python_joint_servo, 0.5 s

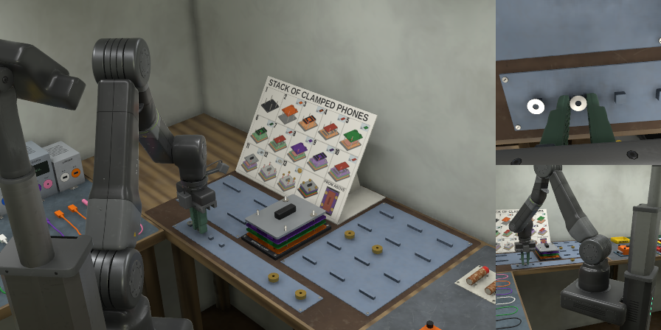R joints 1 43 95 0 41 41, 519 -70 19, 0 0 -100, -66 -75 0, 17. Torso joints 472. Camera -1004 -496 1038, 87 16 -47, 15 -99 -7
arm.servo_j([0.010, 0.758, 1.664, -0.001, 0.721, 0.712])
arm.gripper.move(0.017)
torso.move(0.472)

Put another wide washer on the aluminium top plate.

arm.servo_j([0.009, 0.706, 1.656, -0.001, 0.780, 0.712])
arm.gripper.move(0.000)
